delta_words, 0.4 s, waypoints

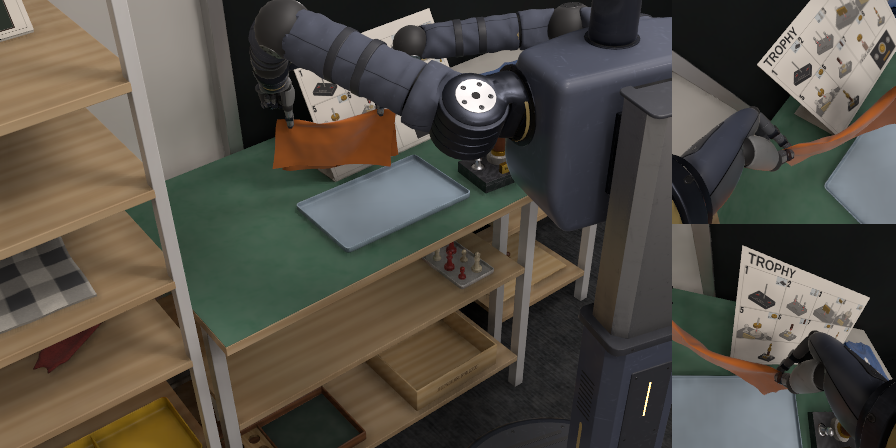R 40 938 1708, -17 98 -4, -14 2 99, 0, tips 15 41 125, 17 53 126, 7 45 63, -10 43 56, -22 42 51. L -160 938 1677, 9 100 0, 15 -1 -99, 0, tips 15 -39 125, 17 -52 126, 7 -45 63, -10 -43 56, -22 -42 51. Base. Camera 1918, -4 59 81, 100 6 0

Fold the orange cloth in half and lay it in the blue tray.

R right 12 down 1 away 12 ccw 8t503530485i506469484m500500501r500500500l500500500 L right 19 down 1 near 14 ccw 8t503469485i506530484m500500500r499500500l500500500 B500500500
